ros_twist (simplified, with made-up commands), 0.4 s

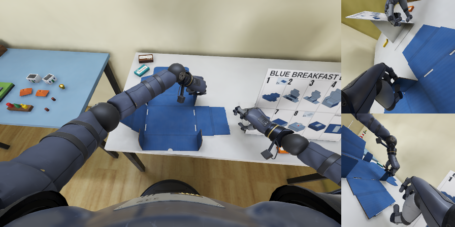R 434 -304 70, 49 32 -81, 68 44 59, 22, tips 16 21 106, 17 73 107, 6 44 74, -10 40 66, -21 39 60. L 593 -141 53, 32 -2 -95, 3 100 -1, 0, tips 17 -39 104, 19 -54 107, 6 -44 64, -10 -40 60, -21 -40 55. Base. Head -1 58. Camera 117 -1 637, 53 -1 -85, -2 -100 0

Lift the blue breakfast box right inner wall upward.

right_twist: {linear: {x: 0.000, y: 0.000, z: 0.000}, angular: {x: 0.00, y: 0.00, z: 0.00}}
right_gripper: {position: 0.022}
right_thumb: {thumb_x: 0.000, thumb_y: 0.000, thumb_z: 0.000}
right_index: {index_x: 0.000, index_y: 0.000, index_z: 0.000}
right_middle: {middle_x: 0.000, middle_y: 0.000, middle_z: 0.000}
right_ring: {ring_x: 0.000, ring_y: 0.000, ring_z: 0.000}
right_little: {little_x: 0.000, little_y: 0.000, little_z: 0.000}
left_twist: {linear: {x: 0.001, y: 0.007, z: 0.032}, angular: {x: 0.00, y: 0.00, z: 0.00}}
left_gripper: {position: 0.000}
left_thumb: {thumb_x: 0.000, thumb_y: 0.000, thumb_z: 0.000}
left_index: {index_x: 0.000, index_y: 0.000, index_z: 0.000}
left_middle: {middle_x: 0.000, middle_y: 0.000, middle_z: 0.000}
left_ring: {ring_x: 0.000, ring_y: -0.002, ring_z: -0.003}
left_little: {little_x: 0.000, little_y: -0.002, little_z: -0.003}
cmd_vel: {linear: {x: 0.000, y: 0.000}, angular: {z: 0.000}}
head: {pan: 0.00, tilt: 0.00}
